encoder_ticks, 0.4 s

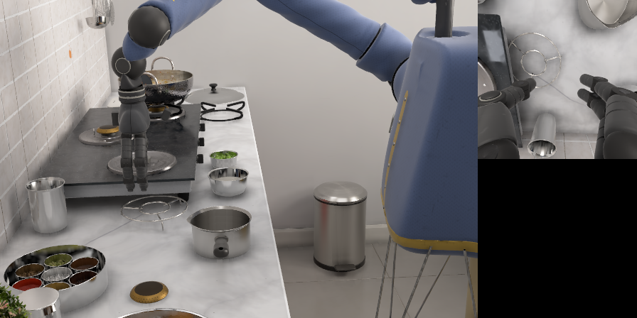R joints 124 1 -114 88 -69 35 77, 752 165 143, 0 -1 -100, -15 99 0, 80, tips 0 -52 177, 15 51 178, -15 51 178. Torso joints 526. Base. Camera 313 1548 658, 14 -94 -32, -99 -13 -4
3459,2064,753,3044,1262,2445,2923,80,0,-52,177,15,51,178,-15,51,178,526,0,0,2048

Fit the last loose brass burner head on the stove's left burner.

3459,2064,753,3044,1262,2445,2923,80,0,-52,177,15,51,178,-15,51,178,526,1,110,2020
